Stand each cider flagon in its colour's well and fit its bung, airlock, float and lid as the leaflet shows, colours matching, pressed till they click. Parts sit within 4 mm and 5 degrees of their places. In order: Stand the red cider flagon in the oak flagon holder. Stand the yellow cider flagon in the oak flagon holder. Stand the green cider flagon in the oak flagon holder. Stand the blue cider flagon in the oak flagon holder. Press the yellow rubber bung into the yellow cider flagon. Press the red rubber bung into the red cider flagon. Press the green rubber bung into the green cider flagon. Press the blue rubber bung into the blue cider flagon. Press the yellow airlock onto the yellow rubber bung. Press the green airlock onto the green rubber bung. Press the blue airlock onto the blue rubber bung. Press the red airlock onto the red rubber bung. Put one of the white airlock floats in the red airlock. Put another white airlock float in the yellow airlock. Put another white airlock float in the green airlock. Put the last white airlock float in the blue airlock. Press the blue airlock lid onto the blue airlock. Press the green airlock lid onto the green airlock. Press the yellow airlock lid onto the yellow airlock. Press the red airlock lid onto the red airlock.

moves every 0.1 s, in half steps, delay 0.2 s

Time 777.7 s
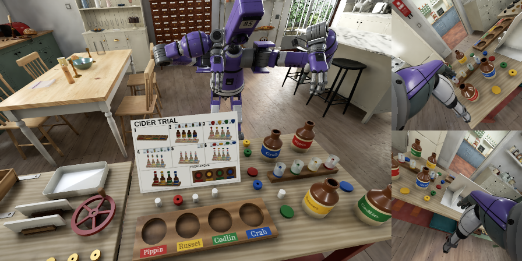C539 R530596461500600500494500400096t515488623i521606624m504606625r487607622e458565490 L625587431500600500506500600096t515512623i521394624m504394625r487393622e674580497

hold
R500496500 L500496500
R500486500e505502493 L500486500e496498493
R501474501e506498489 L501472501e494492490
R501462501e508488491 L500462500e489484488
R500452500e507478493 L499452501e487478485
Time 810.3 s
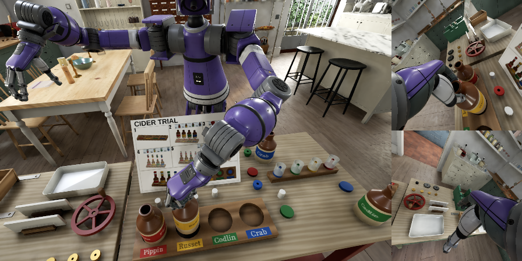C539 R375559381500600500465500406096t515488623i521606624m504606625r487607622e380541473 L493614314500600500591500541028t522475624i519431625m505433624r490457555e563569378

L500512500497500500500t498454476m500519491
L501512499497498500500
L500512500497500500500t496454476
L501516501
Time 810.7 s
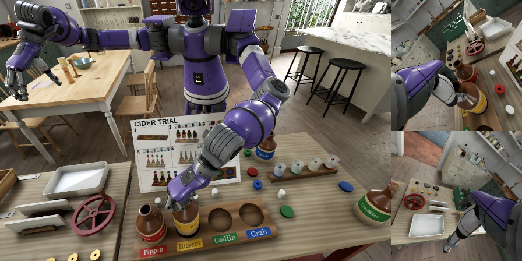C539 R375559381500600500465500406096t515488623i521606624m504606625r487607622e380541473 L493617313500600498592501540028t523475624i521431625m505434624r490457555e563570378

L501516501
L500514500t497454476
hold
L499498501
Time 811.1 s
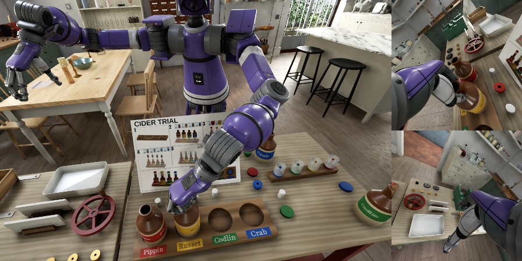C539 R375559381500600500465500406096t515488623i521606624m504606625r487607622e380541473 L493621313500600498592501540029t519475624i521431625m505432625r490457555e562572379

Lt502454477i499526490m500523489
hold
hold
L501496501
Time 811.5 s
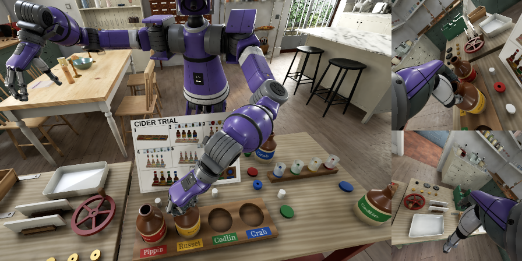C539 R375559381500600500465500406096t515488623i521606624m504606625r487607622e380541473 L493622313500600498592501540029t512474624i522431625m505430625r490457555e562572379

L501504501t504465486i499520494m501519492
L500506500t501487497i500507499m501507498
L499504501t500501500i499499500m499500500
L500502500i499498500m499499500
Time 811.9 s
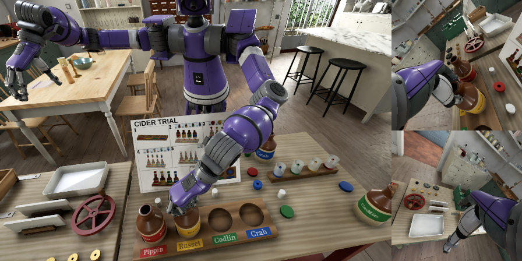C539 R375559381500600500465500406096t515488623i521606624m504606625r487607622e380541473 L493623313500600498592501540030t512475624i523432625m505430625r490457555e562572379

Lt500500499i499497500m499498500
Lt500500499i500497500m500497500
L500498500t500504499i500494500m500494500r500501502
L500488500t502510500i501489500m501490500r500501505
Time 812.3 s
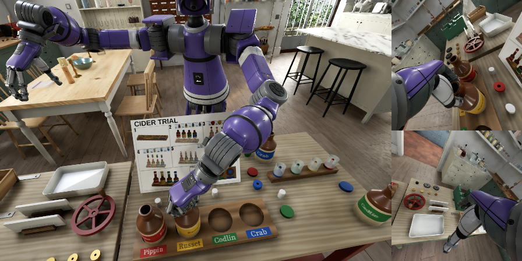C539 R375559381500600500465500406096t515488623i521606624m504606625r487607622e380541473 L493623313500600498592501540036t512479624i522428625m504428625r490457555e562573379

L500474500t503514500i501489500m501489500r500501505
L500458500t502508501i501494500m502494500r500501505
L501450501t501501501i501499500m501499500r500501505
L507460502500496500500r500501505
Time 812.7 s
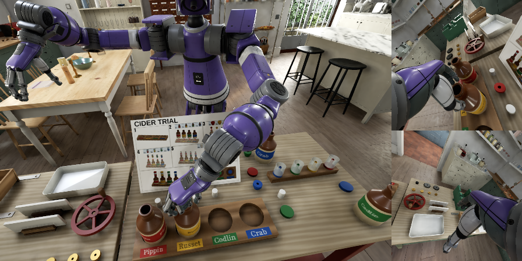C539 R375559381500600500465500406096t515488623i521606624m504606625r487607622e380541473 L493618313500600498592501540060t514491624i523417625m505417625r490458561e563571379

L515476502500492500500r500501503
L538484507501482499500i500501500
L566480511501472499500e573490516
L594478518501460501500e597488529
